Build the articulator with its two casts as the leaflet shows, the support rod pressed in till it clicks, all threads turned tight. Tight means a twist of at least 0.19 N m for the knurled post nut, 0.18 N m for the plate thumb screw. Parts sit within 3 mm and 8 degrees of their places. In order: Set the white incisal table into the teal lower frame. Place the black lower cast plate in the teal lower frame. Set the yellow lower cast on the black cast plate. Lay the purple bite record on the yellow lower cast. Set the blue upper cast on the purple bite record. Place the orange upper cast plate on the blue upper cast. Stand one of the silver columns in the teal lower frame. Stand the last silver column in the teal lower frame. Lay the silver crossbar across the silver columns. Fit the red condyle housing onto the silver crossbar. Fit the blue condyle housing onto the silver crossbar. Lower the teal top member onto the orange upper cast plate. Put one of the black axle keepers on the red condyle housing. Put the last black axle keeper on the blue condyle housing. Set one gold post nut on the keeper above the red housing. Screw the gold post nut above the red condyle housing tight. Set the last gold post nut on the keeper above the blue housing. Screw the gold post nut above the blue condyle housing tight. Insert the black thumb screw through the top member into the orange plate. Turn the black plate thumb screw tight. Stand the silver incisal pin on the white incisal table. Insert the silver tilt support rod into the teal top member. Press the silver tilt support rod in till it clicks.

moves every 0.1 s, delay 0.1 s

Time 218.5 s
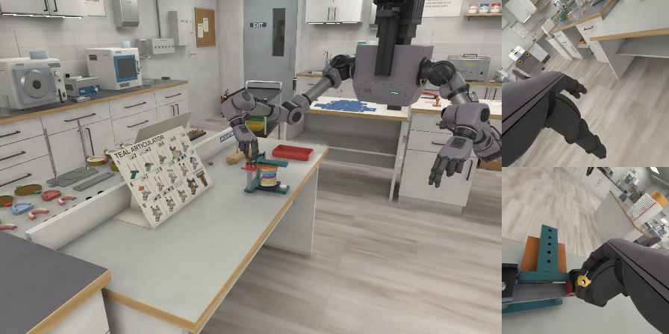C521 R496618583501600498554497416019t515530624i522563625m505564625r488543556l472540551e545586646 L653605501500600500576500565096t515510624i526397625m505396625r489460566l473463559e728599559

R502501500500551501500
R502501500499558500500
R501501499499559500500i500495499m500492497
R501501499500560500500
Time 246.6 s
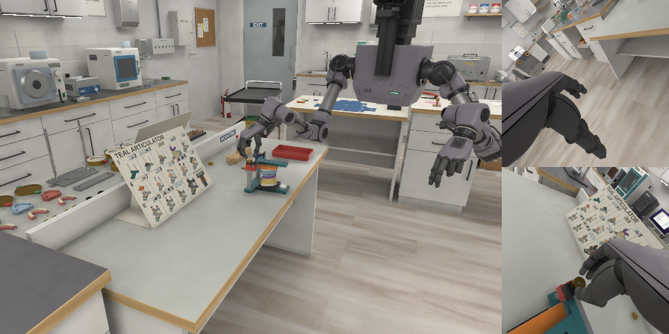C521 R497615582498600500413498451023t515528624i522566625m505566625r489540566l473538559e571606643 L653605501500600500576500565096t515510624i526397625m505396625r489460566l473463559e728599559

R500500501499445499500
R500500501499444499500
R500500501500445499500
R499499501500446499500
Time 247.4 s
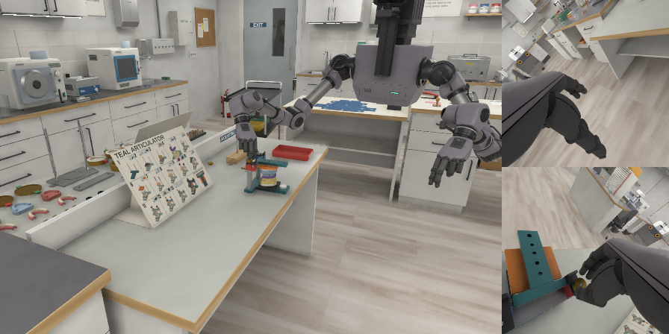C521 R497616583500600499557499418023t515528624i522566625m505566625r489540566l473538559e545585645 L653605501500600500576501565096t515510624i526397625m505396625r489460566l473463559e728599559

R501502500500473499500
R500500500500489500500
hold
hold
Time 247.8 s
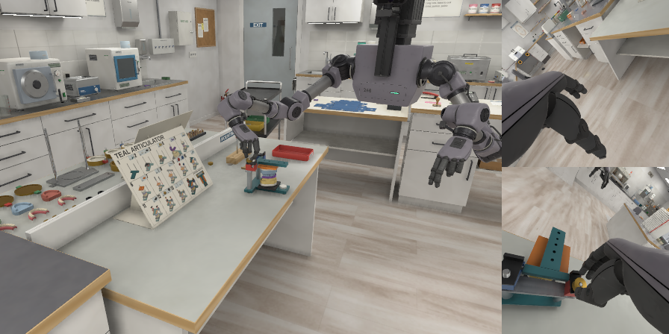C521 R497616583501600499576498434023t515528624i522566625m505566625r489540566l473538559e543578638 L653605501500600500576500565096t515510624i526397625m505396625r489460566l473463559e728599559

R500502500500501500500t500501500i500498500m500499500
R500505500500504500500t500504500i500495500m500495500
R500504500500518500500
R500502500500535500500t500500501i500499500m500501500
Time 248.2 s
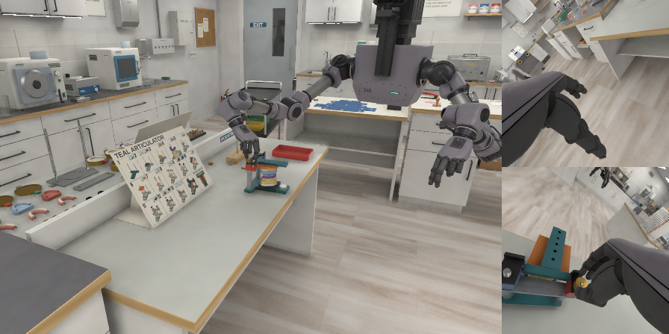C521 R496617583501600499568498427018t515529624i522562626m505562625r489540566l473538559e544581641 L653605501500600500576500565096t515510624i526397625m505396625r489460566l473463559e728599559

R501502500500547500500t500504499i500499499m500500499r500500499l500500499
R502502500500553500500t501506498i500498499m500499499r500500497l500500498
R501501499499555500500t502508498i500496499m500495499l500500497
R501501499499555500500r500500497
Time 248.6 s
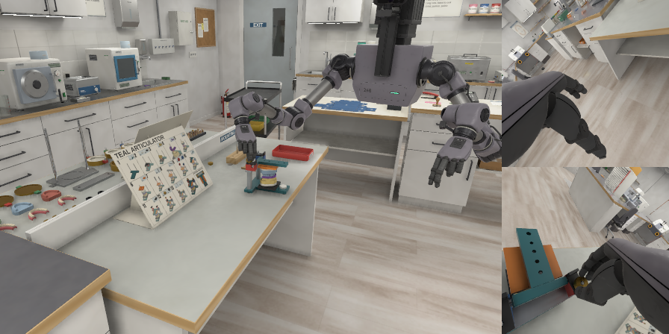C521 R497617583500600499503499400017t514530624i522562625m505563625r489540564l473538558e552597654 L653605501500600500576500565096t515510624i526397625m505396625r489460566l473463559e728599559

R501501499499555500500r500501498l500500498
R501502500500555500500r500501498l500501498
R501502500500555500500t501506499m500497499
R501502500500556500500
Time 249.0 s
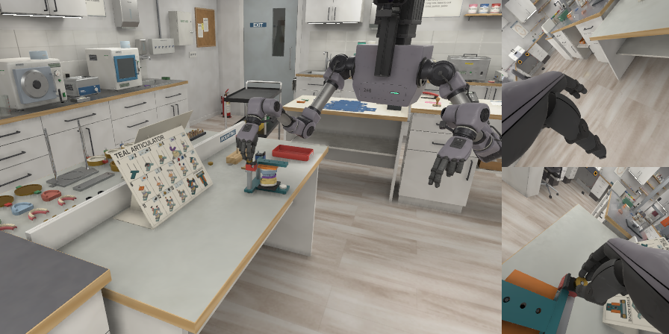C521 R497617582499600498431498427013t515533624i522560625m505563625r489541561l473538555e567606648 L653605501500600500576500565096t515510624i526397625m505396625r489460566l473463559e728599559

R500502500501556500500
R500503500501556500500
R501503500501556500500t500505498i500498499m500496498r500500498l500500499
R501503500501555500500t501505498m500496498r500501498
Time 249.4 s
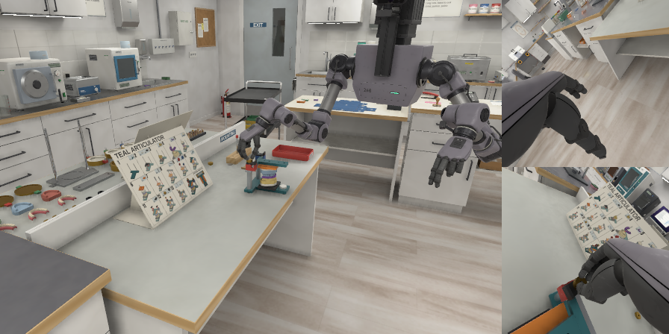C521 R496617582499600499401499488010t515536623i522559624m505562625r489541561l473539555e577603633 L653605501500600500576500565096t515510624i526397625m505396625r489460566l473463559e728599559

R501503500501556500500t501506498i500497499m500495498r500501498l500501498
R501503500501556500500t501507498r500501498
R501503501501551500500t501508497i500496499r500501498l500501498
R501503501501545500500m500494497r500501498
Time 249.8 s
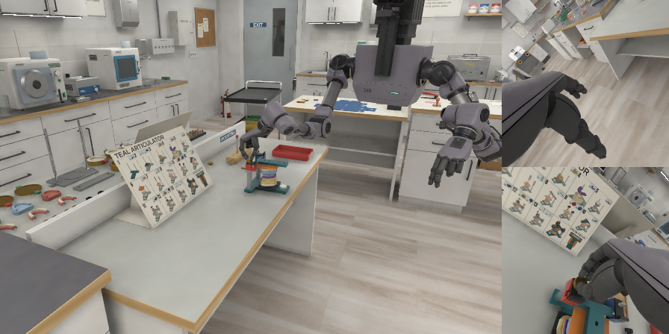C521 R496617582499600500427499569009t515536623i522559624m505562625r488542558l472540553e572590620 L653605501500600500576501565096t515510624i526397625m505396625r489460566l473463559e728599559

R501502501501527500500r500501498
R502502501l500501499
Rm500494498
hold
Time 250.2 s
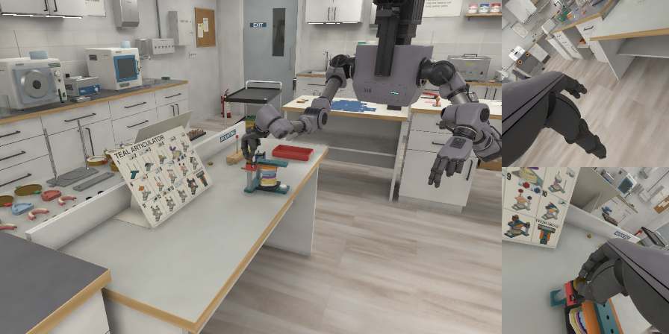C521 R496617582498600501445498584009t516536623i522559624m505562625r488543556l472540551e568584616 L653605501500600500576500565096t515510624i526397625m505396625r489460566l473463559e728599559

hold
R501498501t500504499i500498500m500497499r500499502l500499502
R501494501500497499500t500497501i500503501m500501500r500497506l501497505
R501494500500483499500t499492502i501507501m500504500r500499507l500499506
R500498499500466500500t499490502r500499506l501498506
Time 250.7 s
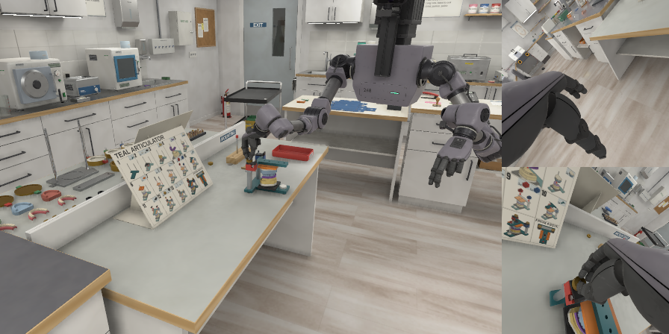C521 R496615582499600501437499578013t516534623i522561625m505563625r489541561l473538555e569586617 L653605501500600500576500565096t515510624i526397625m505396625r489460566l473463559e728599559

R502501500500454500500r500499505l500499504
R501500501500449500500
R500499501500446500500m500501500
R501500501500444500500
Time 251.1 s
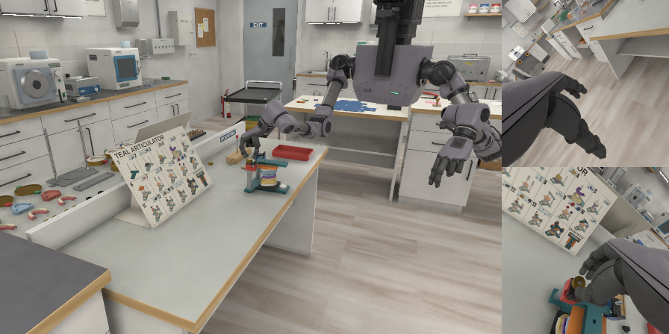C521 R496615582499600500404499527023t515528624i522566625m505566625r489540566l473537559e576600628 L653605501500600500576500565096t515510624i526397625m505396625r489460566l473463559e728599559

R501500500500445501500
R500500500500445500500
R500500501500446500500
R500500501499446499500
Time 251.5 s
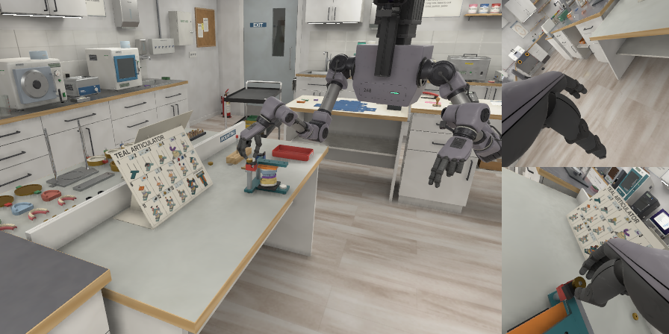C521 R497615582498600500413499450024t515527624i522566625m505566625r489540566l473537559e571606643 L653605501500600500576500565096t515510624i526397625m505396625r489460566l473463559e728599559

R500500501499445499500
R500500501500445499500
R500499501500446499500
R499500501500446498500
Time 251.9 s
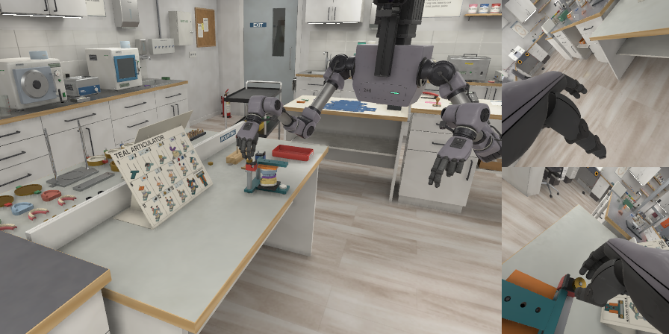C521 R497616582499600499485499401024t515527624i522566625m505566625r489540566l473537559e556600654 L653605501500600500576500565096t515510624i526397625m505396625r489460566l473463559e728599559

R498500501500446498500
R499500501499445499500
R499501500499449499500
R499503501500456499500
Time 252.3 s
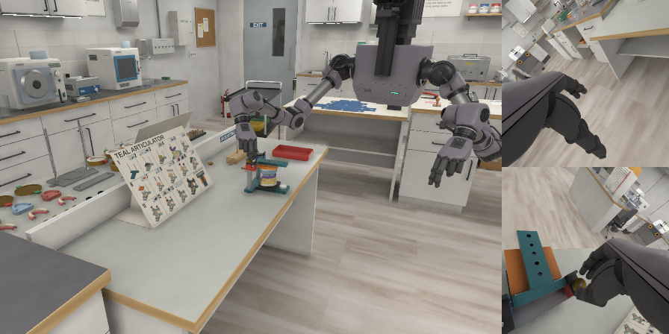C521 R497616583500600498557499418024t515527624i522566625m505566625r489540566l473537559e545585645 L653605501500600500576500565096t515510624i526397625m505396625r489460566l473463559e728599559

R500502500500473499500
hold
hold
hold
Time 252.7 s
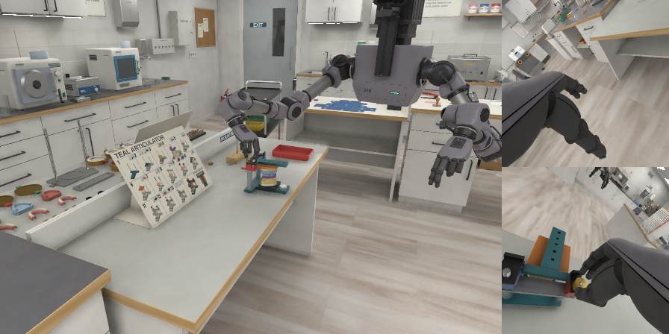C521 R497617583502600499575498434024t515527624i522566625m505566625r489540566l473537559e543578639 L653605501500600500576500565096t515510624i526397625m505396625r489460566l473463559e728599559

R500502500t500502500i500498500m500499500
R500504500500503500500t500505500i500495500m500495500
R500504500501518500500t500505500
R500502500501535500500t501500500i500496500m500495500
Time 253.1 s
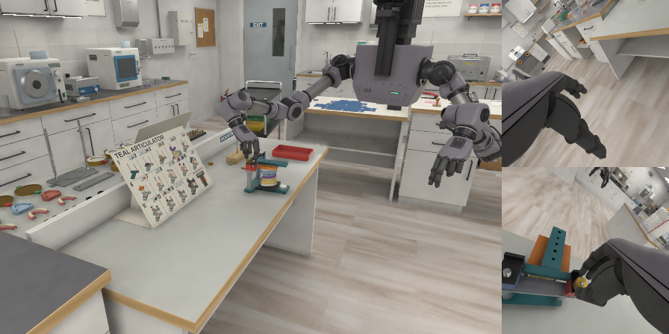C521 R497617583501600499572498431019t515529625i522563626m505564625r489540566l473537559e544581641 L653605501500600500576500565096t515510624i526397625m505396625r489460566l473463559e728599559

R502502500500547500500t501504498i500499499m500500499
R502502500499553500500t502507498i500497499m500499499r500500498l500501498
R501502500499554500500i500498499m500500499r500500497l500500498
R501501499499555500500t501508498i500497499m500498499l500500497
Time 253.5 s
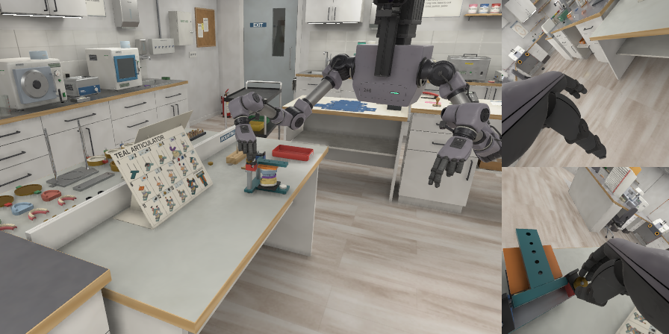C521 R497617583500600499504499400016t514531624i522562625m505563625r489540564l473538558e552597654 L653605501500600500576500565096t515510624i526397625m505396625r489460566l473463559e728599559

R501501499500556500500t501507499i500496499m500497499r500500497l500500498
R501501499500556500500r500501498
R501502499500555501500r500501498l500501499
R501503500500556501500t501505499r500501498l500501498
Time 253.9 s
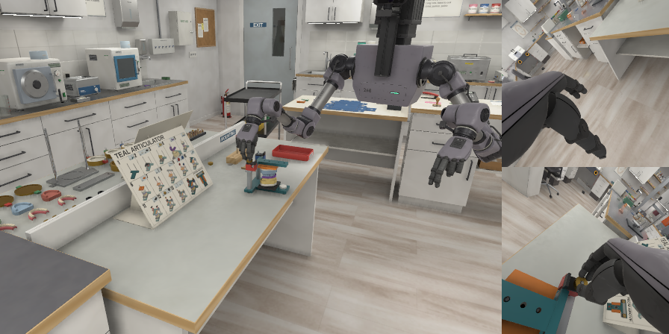C521 R496617582499600498431499428010t514535623i522559624m505562624r489541561l473538556e567606648 L653605501500600500576500565096t515510624i526397625m505396625r489460566l473463559e728599559

R501503500500555500500t502505498i500498499m500497499r500501498
R501503500501556500500t502506498r500501498l500501498
R501503500501556500500t502507498i500497499m500496499r500501498l500501498
R501503500501555500500t502508497i500496499m500495498r500501498
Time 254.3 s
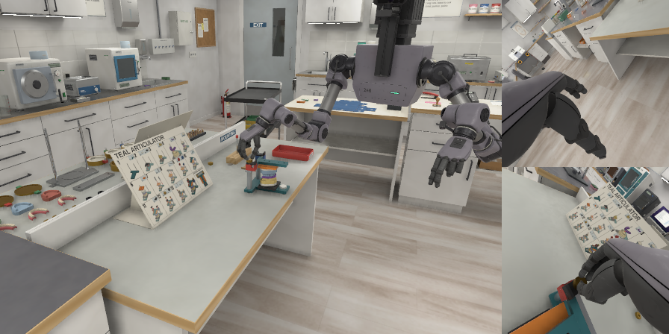C521 R496617582499600499401499488010t515536623i522560624m505562625r488542559l473539554e577603633 L653605501500600500576500565096t515510624i526397625m505396625r489460566l473463559e728599559

R500503500501556500500t502509497i500495499r500501498l500501498
R500503500501555500500r500501498
R501503500501551500500
R501502501501544500500
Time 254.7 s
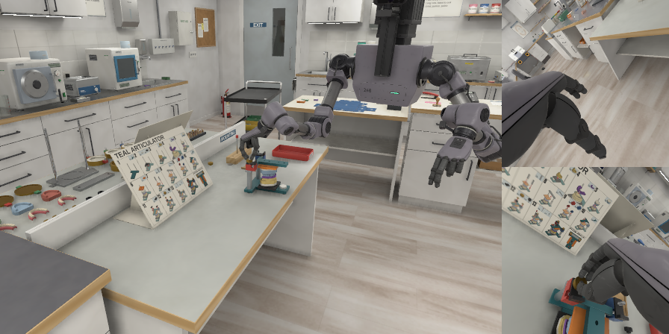C521 R496617582499600501427498568010t514536623i522559625m505562625r488543557l472540552e572590620 L653605501500600500576501565096t515510624i526397625m505396625r489460566l473463559e728599559

R501502501500527500500
R501502501500511500500
hold
hold
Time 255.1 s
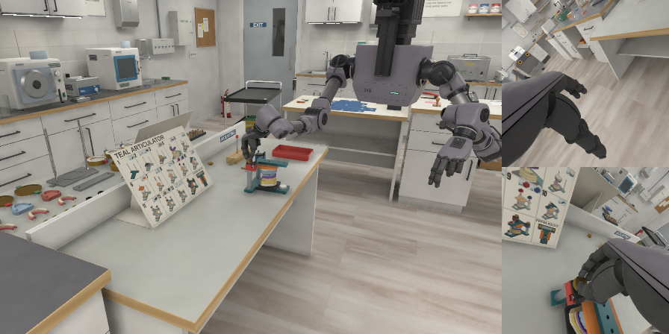C521 R496617582498600501446498584010t515536623i522560625m505562625r488543556l472540551e568584616 L653605501500600500576500565096t515510624i526397625m505396625r489460566l473463559e728599559

R501498501l500500499
R501494501500497499500t501505499i500498499m500497499r500499502l500499501
R501494500500482499500t500497501i500503500m500501500r500499505l500499504
R500497499500466500500t499489502i501508501m500506501r500496508l501497506
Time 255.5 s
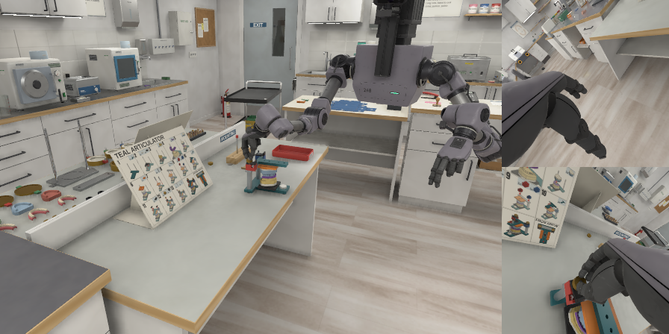C521 R496615582499600501437499578004t516540622i521558624m505560624r488542558l472539552e570586618 L653605501500600500576500565096t515510624i526397625m505396625r489460566l473463559e728599559

R501501500501454500500t499488502r500498507l501498506
R501500501500448501500m500504501r500499505l500499504
R501499501500445501500l500500503
R501500501500445500500r500500501
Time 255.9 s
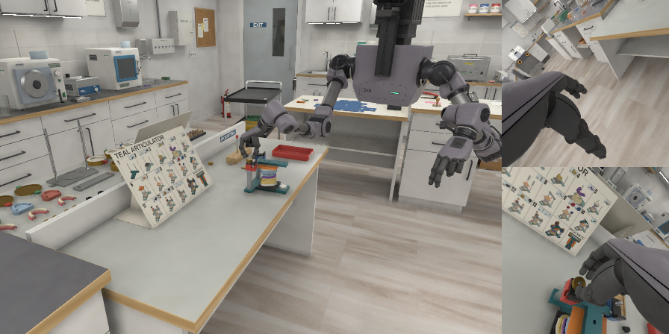C521 R497615582499600500404499526023t515528624i522566625m505566625r489540565l473538558e577600629 L653605501500600500576500565096t515510624i526397625m505396625r489460566l473463559e728599558

R500500500500446500500
R500500501500446500500
R501500501500446500500
R500499500500445500500
